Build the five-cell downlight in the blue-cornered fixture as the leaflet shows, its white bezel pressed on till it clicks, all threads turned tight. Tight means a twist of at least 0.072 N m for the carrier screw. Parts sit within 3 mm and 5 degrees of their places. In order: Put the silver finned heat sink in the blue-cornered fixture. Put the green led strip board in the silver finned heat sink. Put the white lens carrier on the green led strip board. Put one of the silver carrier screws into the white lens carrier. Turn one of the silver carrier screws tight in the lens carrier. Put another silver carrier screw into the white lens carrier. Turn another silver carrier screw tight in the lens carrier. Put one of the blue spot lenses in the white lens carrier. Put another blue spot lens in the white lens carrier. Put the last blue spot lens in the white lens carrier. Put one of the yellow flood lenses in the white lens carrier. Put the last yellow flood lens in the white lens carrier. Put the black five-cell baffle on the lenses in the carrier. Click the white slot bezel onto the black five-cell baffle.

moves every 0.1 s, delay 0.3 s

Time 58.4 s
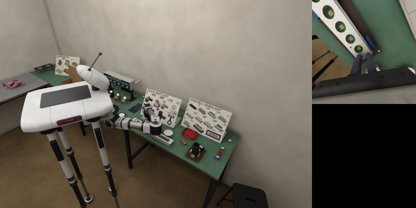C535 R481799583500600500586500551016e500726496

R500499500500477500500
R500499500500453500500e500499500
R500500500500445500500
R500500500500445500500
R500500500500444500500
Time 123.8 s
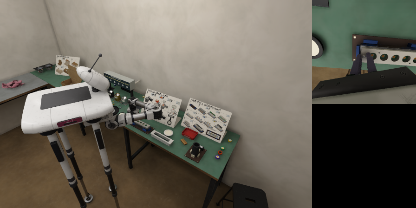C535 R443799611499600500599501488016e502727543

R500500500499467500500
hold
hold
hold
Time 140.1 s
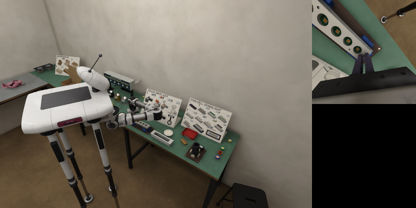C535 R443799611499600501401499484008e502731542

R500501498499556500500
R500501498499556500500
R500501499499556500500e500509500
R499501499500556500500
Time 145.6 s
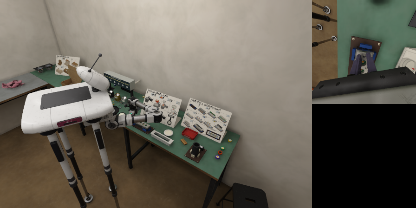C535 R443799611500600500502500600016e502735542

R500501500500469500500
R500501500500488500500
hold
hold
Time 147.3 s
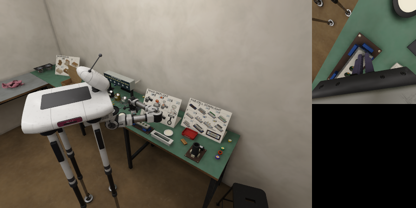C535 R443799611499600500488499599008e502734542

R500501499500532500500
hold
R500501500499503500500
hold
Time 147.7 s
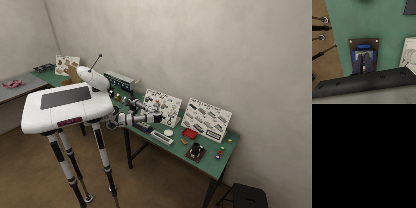C535 R443799611500600501550499587008e502735542

hold
R500501500500500500510
R500501500500500501509
hold
R500501500500501500500
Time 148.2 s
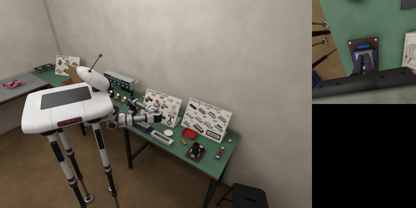C535 R443799611500600500552500586008e502735542

hold
hold
R500495501500500500528
R499485503
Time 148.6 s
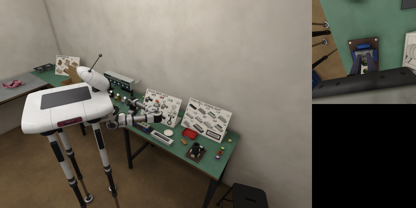C535 R443799611500600500552500585017e502736542

R496478514
R492480531
R489487542499500500500e487496542
R489494544e485501542
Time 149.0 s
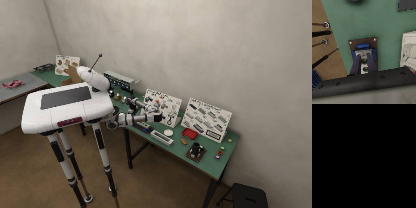C535 R443794613500600500552500585031e502733545

R492499532
R496500515
hold
hold
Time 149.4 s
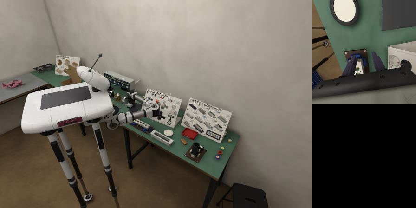C535 R438790630500600499552501585045e496732561

hold
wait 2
B499502501
B498506503
B496512505
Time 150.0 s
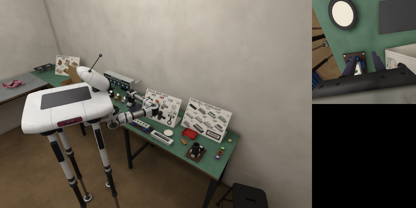C535 R438790631500600499552501585045e496732561

B494517507
B492521509
B490525510
B488529512
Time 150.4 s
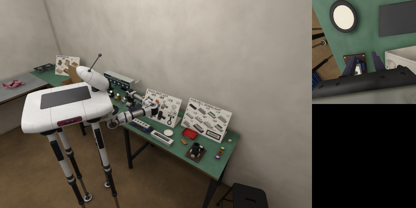C535 R434790634500600499551501586045e492732567

B487532513
B487535515
B486538516
B484540517
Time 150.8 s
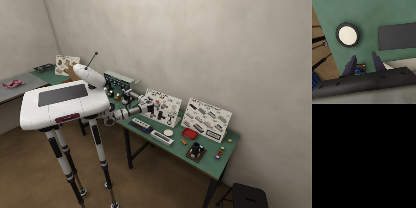C535 R421790645500600499548501588045e480732580

B483541517
B483542518
B483543518
B484543518
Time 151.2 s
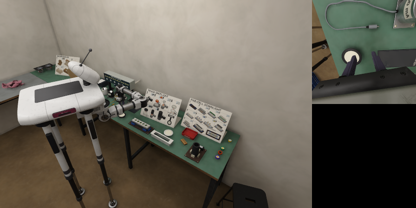C535 R401790660500600499544501590045e462732599

B484543518
B484542518
B484540517
B485537516
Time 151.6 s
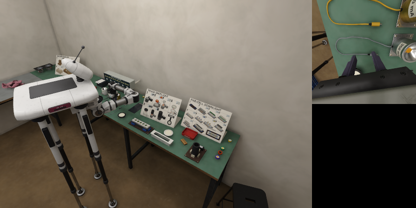C535 R377790676500600499539501592045e442732618

B486535515
B488532514
B489529512
B490525510
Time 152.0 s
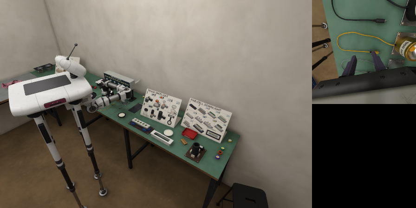C535 R355790689500600499534501594045e423732634

B492520508
B494516507
B496512505
B498507503
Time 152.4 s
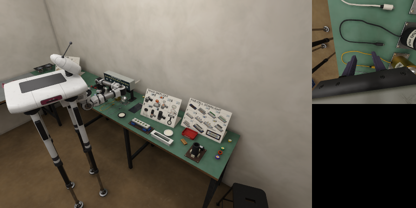C535 R339790698500600499531501595045e410732645

hold
hold
hold
hold
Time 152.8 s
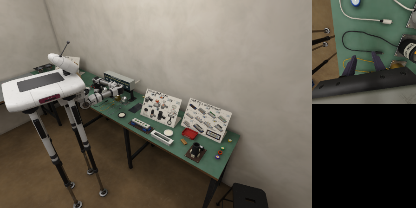C535 R333790701500600499530501595045e406732648

R489500517
R479501533500501500500
R472502542500502500500
R470502545501502500500
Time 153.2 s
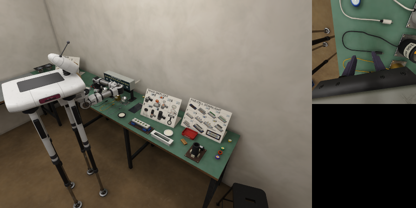C535 R333790702500600499530501595045e405732650

R470502546501502500500
R471502547501503499500
R471503547501503499500
R471502546501503500500
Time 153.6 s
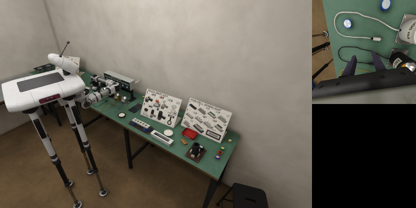C535 R321791720500600499532501595045e389732664

R475502540
R480502532501502500500
R487502522
R492501514502501500500
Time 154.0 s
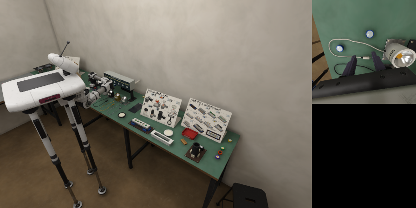C535 R309792739500600499536501593045e369732675

R496500507
hold
R500500500
hold
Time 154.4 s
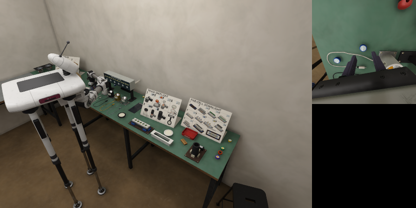C535 R304793748500600500538500593045e361732678

hold
hold
R499516498
R498531496
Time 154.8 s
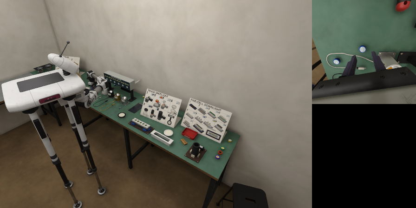C535 R304793748500600500538500593045e361732678

R499534496
R500526498
R500519499
R500514500
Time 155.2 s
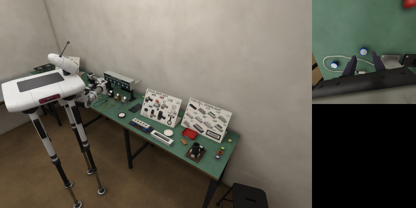C535 R303803747500600500538500593045e361737678

R500508500
hold
hold
R500500500500500500460
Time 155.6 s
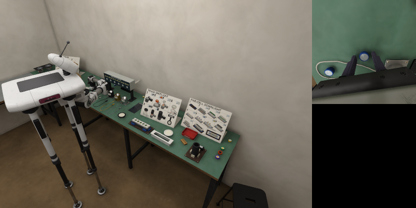C535 R303809747500600500538500593045e361740677

R500500501500500500460
R500500500500500500460
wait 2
R500500500500500500467
hold
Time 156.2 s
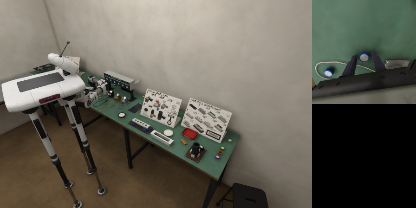C535 R303809747500600500538500593034e361740677

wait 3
R500494501
R501487499
R510478490500501500500
R521472480e534490489
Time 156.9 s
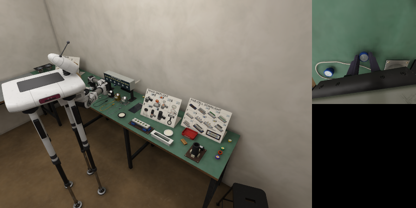C535 R303809747500600500538500593027e361740677

R529471473499501501500
R533473469499502501500
R536477466499502500500
R537481464499502500500
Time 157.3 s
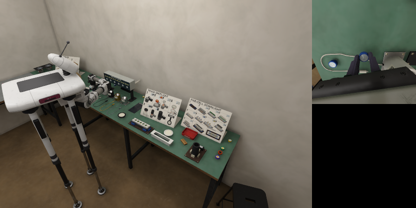C535 R309799741500600501539499592027e373736673

R539487462
R540493461498502500500
R540499461
R540502461499502500500e537504462
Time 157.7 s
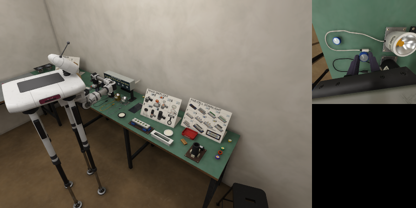C535 R324790726499600501541499591027e393731662

R540503461
R540503461499501500500
R539502461499502500500
R539499461
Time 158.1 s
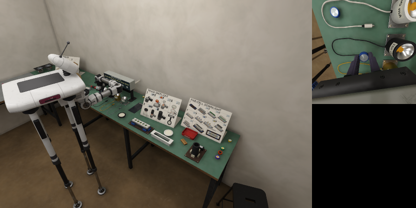C535 R341789710499600500544500590027e409731645

R540498461499502500500
R540497461499502500500e520499446
R539497462499502500500e516502446
R539498462499502499500
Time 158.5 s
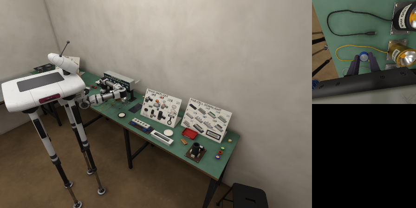C535 R358789693499600500546500589027e421731623

R539499462499502499500
R539500461500502500500
R539500461500502500500
R539500461499502500500e496502443
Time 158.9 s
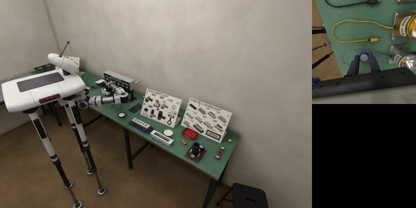C535 R376788677500600500548500587027e426731599

R539500462499502500500e493504444
R539500462500502500500
R539500461500502500500
R538500461499503500500
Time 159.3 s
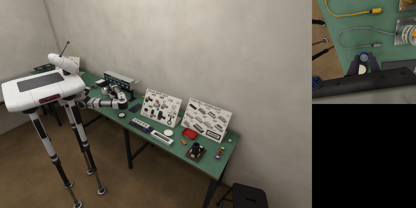C535 R393788660500600500551500586027e425732573

R538500462
R539500462500502500500
R539500461500503500500e479502462
R539500461e480502467
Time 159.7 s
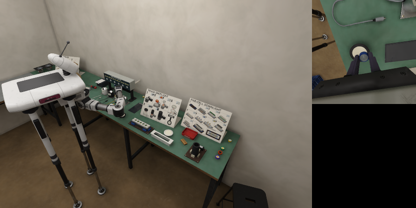C535 R409788643499600500554501584027e418732551

R539501461499502499500e481501472
R539501462500503499500e481501475
R537502463500503500500e483501478
R535503465500502500500
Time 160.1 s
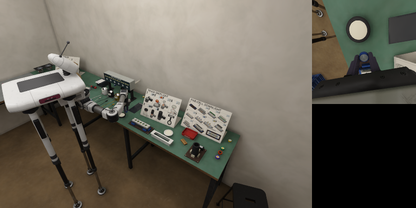C535 R426788626499600500556501583027e408732536

R527503472500502499500
R519502481
R512502488499501500500
R508502492
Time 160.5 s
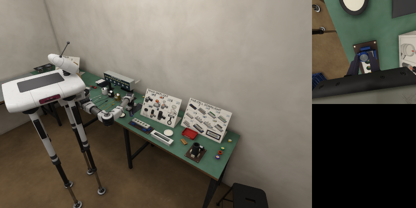C535 R442789611499600500560500580027e402733529

R504501496
hold
hold
hold
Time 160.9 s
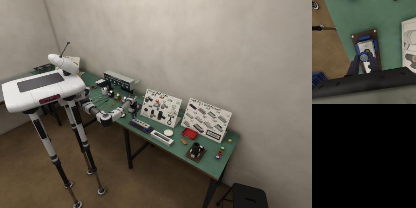C535 R447790606499600500560501580027e401733528

hold
R503509504501500499500
R507517507
R506516506501499500500
R502510502
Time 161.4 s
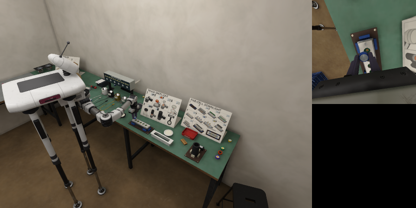C535 R447791606500600500561500580027e402734528

R500506500
R500506500
R500507500
R500507500
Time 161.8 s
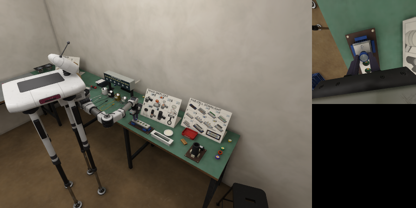C535 R449796608500600501560499580027e403736529

hold
hold
R500502500500500500513
hold
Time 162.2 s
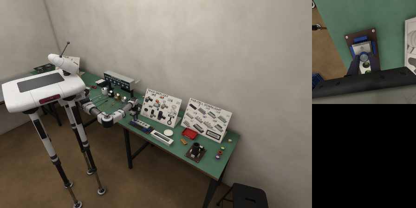C535 R449799608500600501560499580027e403737529

hold
hold
hold
hold
R500498500500500500504
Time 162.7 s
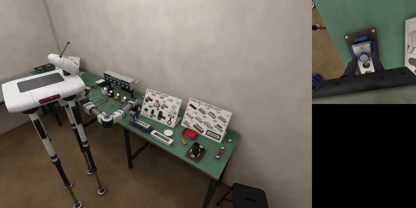C535 R449799608500600501560499580040e402738529

R499489500
R496479502500498500500
R486476511500492500500
R474477520500484500500
R465480526500478500500
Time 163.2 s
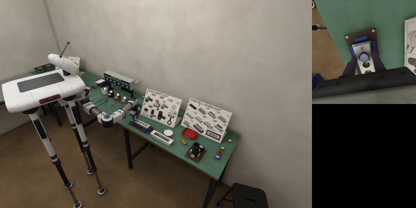C535 R449796608500600501560499580044e402735529

R459482530500475500500
R457486532499474500500
R456490533499473501500e516496520
R456496533500473501500e517501523
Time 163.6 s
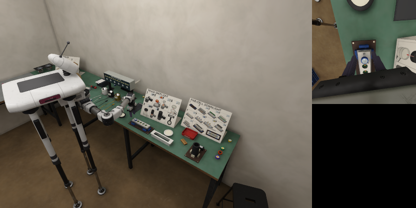C535 R436786617501600501537499593044e405730532

R456500533500473501500e519503528
R455503533500472501500
R455505533500472501500
R455505533500473500500
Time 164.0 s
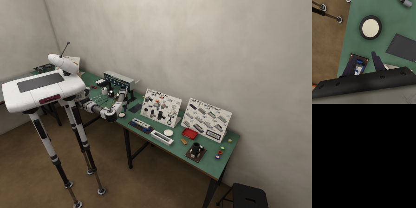C535 R417783631500600500497500600044e413729542

R455503533501473500500
R455502533501473501500
R455501532500473501500
R455501532500473500500
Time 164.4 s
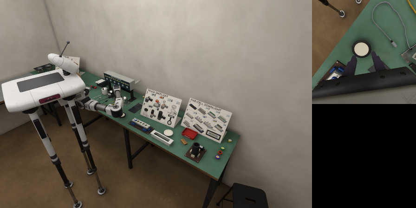C535 R398785645501600500457500590044e422729560

R455501533500473500500e507503564
R455502533500473500500
R455502533500473501500
R455502532500473501500
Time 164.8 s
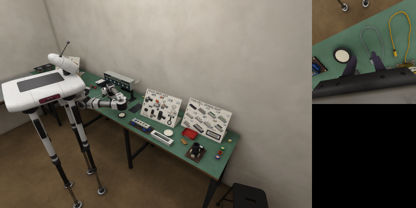C535 R378785659500600500425500566044e427729587

R454503532501473500500
R455503533501473500500
R455503533500473500500
R455503532500473500500
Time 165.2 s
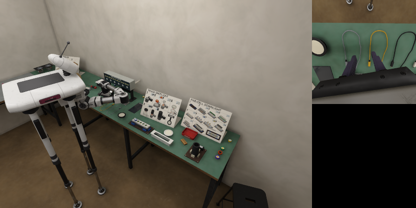C535 R358786673500600499405500530044e423729615

R454503532501473501500e472506551
R455503532501473501500e468506548
R455503532500473500500e463504547
R455503533500474500500
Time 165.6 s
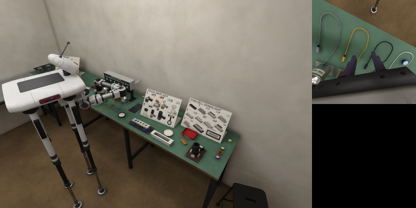C535 R339788687501600499401501489044e412730640

R455503533501474501500
R455505531501474501500
R457507529501475500500
R466507524501480500500
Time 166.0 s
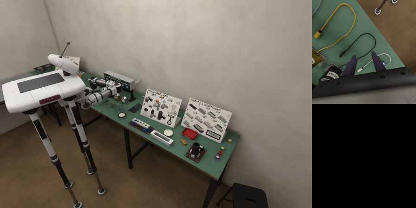C535 R319789701500600499413500451044e396731659

R477506518500486500500
R486505511500491500500
R491503507501495501500
R496501504501498501500
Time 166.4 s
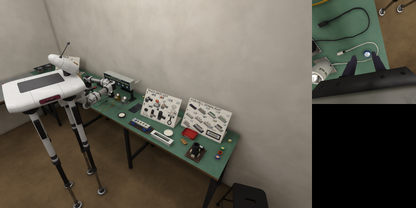C535 R302792713500600500434500425044e380732670

hold
R500500500500500500500
hold
hold
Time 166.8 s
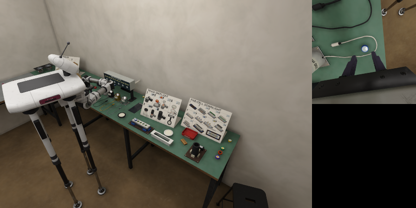C535 R299793715500600500439500420044e378733671

R500516498
R499532497
R499534498
R500526499
R500520499
R500514499
